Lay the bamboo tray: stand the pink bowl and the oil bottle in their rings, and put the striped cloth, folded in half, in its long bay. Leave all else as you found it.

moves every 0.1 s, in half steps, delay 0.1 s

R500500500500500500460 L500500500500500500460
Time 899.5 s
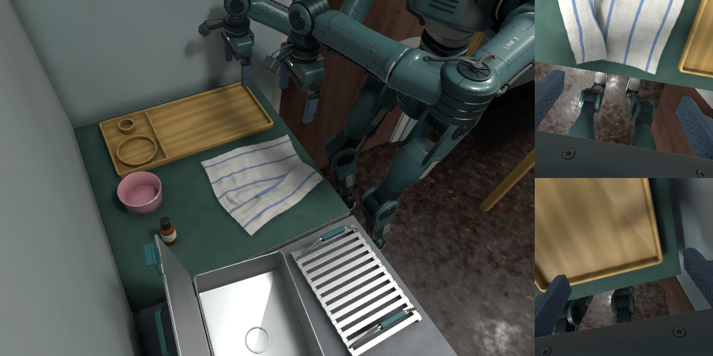C553 R487680478500600500458500591110e557651485 L522650416499600500457500590110e579595366

R501500493500498500460 L503500491500498500460
R504500482499494501460e503504503 L508502480500492500460
R510500459494486503460e506508508 L519504457501484501460
R515502439493478504460e507510513 L529506436500476503460
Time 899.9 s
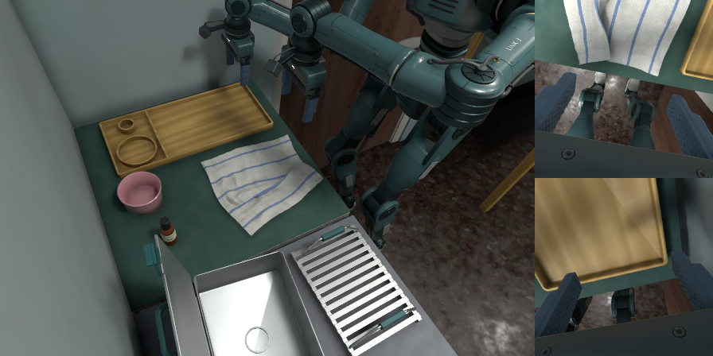C553 R487680476500600500456500590089e557652485 L523651414499600500455500589090e581595365

R519500421492472506464e504510516 L538506416501470504460
R522498409489468506500e499510518 L542508406501466504461
R523496405487466507500e489508520 L544508401501464504500
R522492404487464507500e482502519 L544508401500462503500
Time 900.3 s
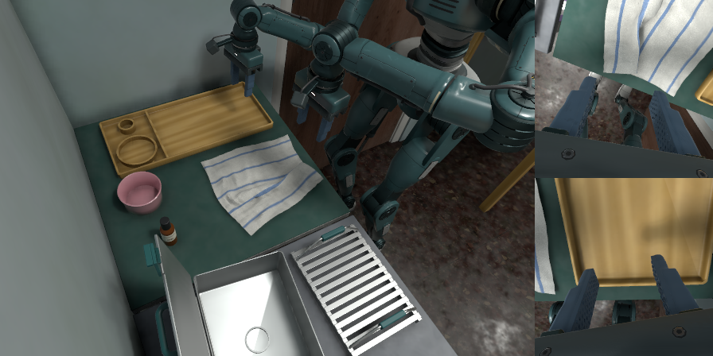C553 R492679457496600492437504577048e558654488 L532652394496600500434497575049e595596354

R523490405487464504500e475496514 L544508401500462503500
R523486405486466506500e475488503 L544510401501462504500
R523484405487466507500e476484496 L543510399501464504500
R522480404487464507500e470478490 L543508399500464503500
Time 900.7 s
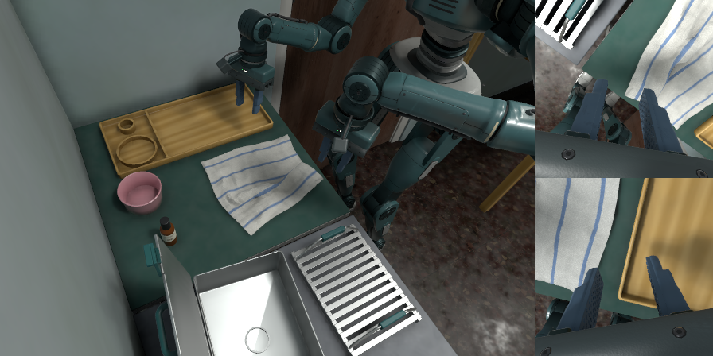C553 R496678439495599484421506561044e553653490 L540654375493600500418494556033e613596346

R522478404487464507500e470472485 L542508401500462503500
R523474405486466506500e469466480 L543508402501462504500
R525470404486466506500e466460478 L544508401501462504500
R523468405487466507500e471458469 L546508399500462503500
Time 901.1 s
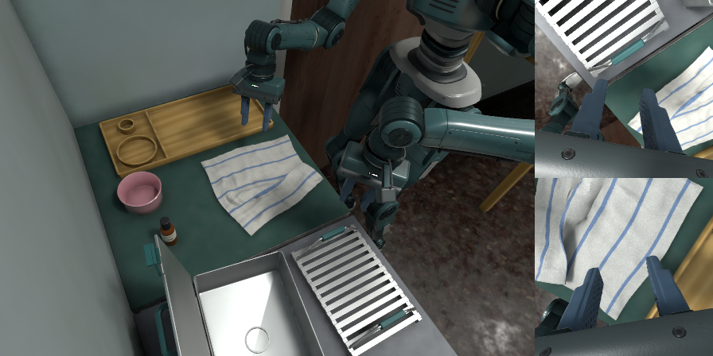C553 R501673416496596473406506534044e547647488 L550656350490599499404491528033e629596343

R522464404487464507500e476450462 L543508399500464503500
R523462402487464507500e480444458 L543508399501464504500
R523462408489468506500e484438456 L542508404501464504500
R522462415489470506500e484434459 L539508412500468503500
